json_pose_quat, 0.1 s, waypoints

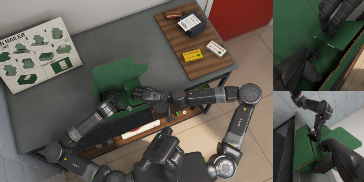R 478 52 939, 46 41 -79, 12 85 51, 67, tips 15 5 124, 22 86 126, 4 87 125, -12 88 122, -27 89 109. L 486 186 878, -2 1 -100, -98 21 2, 60, tips 15 -9 125, 21 -85 125, 4 -84 125, -12 -85 122, -27 -87 110. Base. Camera -51 112 2191, 41 -3 -91, -17 -98 -4
{"right": {"position": [0.478, 0.052, 0.939], "rotation": [0.213, 0.120, 0.938, 0.244], "gripper": 0.067, "thumb": [0.015, 0.005, 0.124], "index": [0.022, 0.086, 0.126], "middle": [0.004, 0.087, 0.125], "ring": [-0.012, 0.088, 0.122], "little": [-0.027, 0.089, 0.109]}, "left": {"position": [0.486, 0.186, 0.878], "rotation": [0.006, 0.630, -0.777, -0.009], "gripper": 0.060, "thumb": [0.015, -0.009, 0.125], "index": [0.021, -0.085, 0.125], "middle": [0.004, -0.084, 0.125], "ring": [-0.012, -0.085, 0.122], "little": [-0.027, -0.087, 0.110]}, "base": [0.000, 0.000, 0.000]}

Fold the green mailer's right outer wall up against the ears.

{"right": {"position": [0.478, 0.058, 0.931], "rotation": [0.159, 0.050, 0.972, 0.166], "gripper": 0.065, "thumb": [0.016, 0.007, 0.124], "index": [0.022, 0.087, 0.125], "little": [-0.028, 0.091, 0.109]}, "left": {"position": [0.483, 0.187, 0.870], "rotation": [0.016, 0.629, -0.777, -0.021], "gripper": 0.061, "index": [0.020, -0.083, 0.125], "middle": [0.004, -0.087, 0.127]}, "base": [0.000, 0.001, 0.000]}
